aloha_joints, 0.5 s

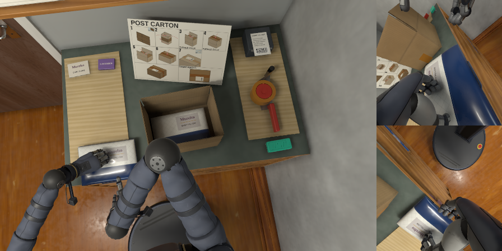R joints 117 1 -116 131 73 -72 -38, 383 -13 957, 90 -12 -42, -41 11 -91, 78, tips 15 0 125, 21 93 126, 4 93 125, -13 93 122, -27 91 108. L joints 53 37 -61 99 77 -62 -49, 529 68 860, 28 -2 -96, 6 100 0, 57, tips 14 -15 124, 20 -86 126, 4 -88 124, -12 -87 122, -28 -88 109. Torso joints 672. Base. Camera 262 -232 2034, 20 -10 -97, -44 -90 0
[0.921, 0.640, -1.058, 1.731, 1.340, -1.076, -0.857, 0.60, 0.014, -0.015, 0.124, 0.020, -0.086, 0.126, 0.004, -0.088, 0.124, -0.012, -0.087, 0.122, -0.028, -0.088, 0.109, 2.048, 0.016, -2.027, 2.286, 1.268, -1.260, -0.661, 0.81, 0.015, 0.000, 0.125, 0.021, 0.093, 0.126, 0.004, 0.093, 0.125, -0.013, 0.093, 0.122, -0.027, 0.091, 0.108, 0.672, 0.000, 0.000, 0.000]

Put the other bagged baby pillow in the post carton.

[0.896, 0.698, -1.067, 1.837, 1.423, -1.150, -0.788, 0.54, 0.015, -0.015, 0.124, 0.021, -0.082, 0.126, 0.004, -0.081, 0.125, -0.012, -0.078, 0.122, -0.027, -0.080, 0.109, 1.535, -0.198, -2.261, 2.191, 0.671, -1.646, -0.548, 0.81, 0.015, 0.000, 0.125, 0.021, 0.093, 0.126, 0.004, 0.093, 0.125, -0.013, 0.094, 0.122, -0.028, 0.095, 0.107, 0.673, 0.000, 0.000, 0.000]
